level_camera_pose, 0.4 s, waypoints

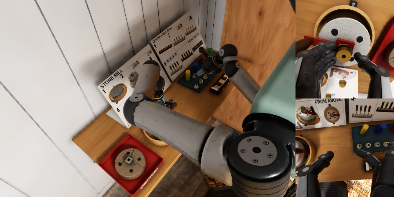R 164 815 880, -45 79 41, 67 -1 75, 48, tips 0 -34 145, 23 96 135, 0 32 147, -23 102 129. L -56 906 686, 0 100 0, -52 0 -85, 39, tips 0 30 145, 23 -28 146, 0 -27 146, -23 -28 146. Base. Camera 1038, -10 74 66, 99 13 0
R541704470455579541567499575048t500500500i500500500m500500500r500500500 L486726421500600500448500415039t500500500i500500500m500500500r500500500 B500500500

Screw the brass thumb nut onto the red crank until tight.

R541704470455579541567499575049i500504496 L486726421501600500534500406039
